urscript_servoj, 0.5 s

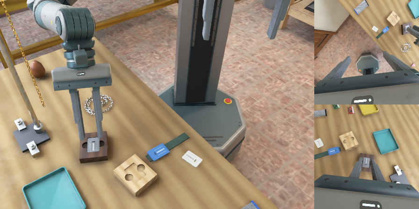R joints 39 52 -32 105 51 -81 25, 682 -401 61, 49 6 -87, 12 -99 0, 32. L joints 104 6 -86 82 103 -97 77, 600 -63 289, 0 0 -100, 0 -100 0, 128. Torso joints 738. Camera 1134 -248 616, -70 2 -71, 2 100 0
servoj([0.6724, 0.9155, -0.5601, 1.8394, 0.8973, -1.4198, 0.4424]) # right
rq_move(191) # right
servoj([1.8206, 0.1117, -1.5049, 1.4247, 1.8019, -1.6973, 1.3367]) # left
rq_move(0) # left
set_torso([0.738])

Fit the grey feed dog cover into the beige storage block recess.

servoj([0.6569, 0.8980, -0.5690, 1.8034, 0.8749, -1.3859, 0.4259]) # right
